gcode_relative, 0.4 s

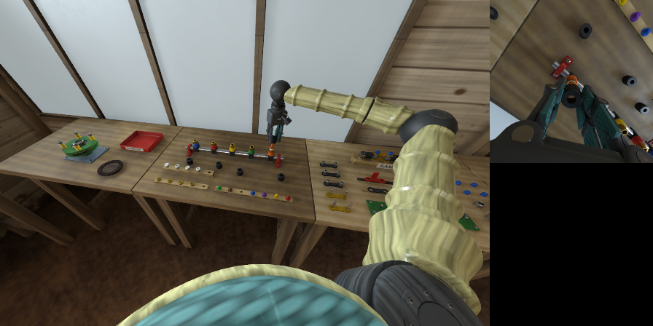R 742 -444 170, 0 0 -100, 10 99 0, 30. Head -22 43. Camera 127 -33 672, 67 -28 -69, -38 -93 0

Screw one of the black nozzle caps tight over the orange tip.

G91 G1 X2.6 Y0.8 Z-2.4 A-0.1 B-0.2 C1.2 S22.0
